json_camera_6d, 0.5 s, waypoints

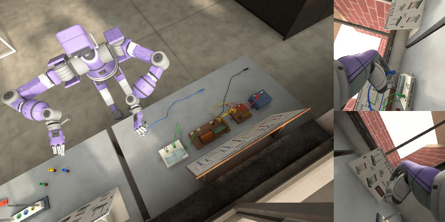R -569 232 992, -4 91 41, 49 37 -79, 13, tips 17 27 107, 17 67 108, 6 43 74, -10 40 66. L -115 135 1094, 67 67 32, 27 -62 74, 2, tips 18 -34 106, 18 -57 108, 7 -45 63, -10 -43 56. Base. Camera 1158, -12 -45 -88
{"right": {"position": [-0.569, 0.232, 0.992], "rotation": [0.869, -0.170, 0.464, 0.493, 0.371, -0.787], "gripper": 0.013, "thumb": [0.017, 0.027, 0.107], "index": [0.017, 0.067, 0.108], "middle": [0.006, 0.043, 0.074], "ring": [-0.010, 0.040, 0.066]}, "left": {"position": [-0.115, 0.135, 1.094], "rotation": [-0.691, 0.408, 0.597, 0.267, -0.623, 0.735], "gripper": 0.002, "thumb": [0.018, -0.034, 0.106], "index": [0.018, -0.057, 0.108], "middle": [0.007, -0.045, 0.063], "ring": [-0.010, -0.043, 0.056]}, "base": [0.000, 0.000, 0.000]}

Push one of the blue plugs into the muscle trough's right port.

{"right": {"position": [-0.569, 0.232, 0.992], "rotation": [0.869, -0.170, 0.464, 0.493, 0.371, -0.787], "gripper": 0.013, "thumb": [0.017, 0.027, 0.107], "index": [0.017, 0.066, 0.108], "middle": [0.006, 0.043, 0.074], "ring": [-0.010, 0.040, 0.066]}, "left": {"position": [-0.026, 0.201, 1.084], "rotation": [-0.450, 0.281, 0.848, 0.427, -0.766, 0.480], "gripper": 0.000, "thumb": [0.019, -0.044, 0.102], "index": [0.021, -0.047, 0.102], "middle": [0.007, -0.045, 0.063], "ring": [-0.010, -0.042, 0.056]}, "base": [0.000, 0.000, 0.000]}
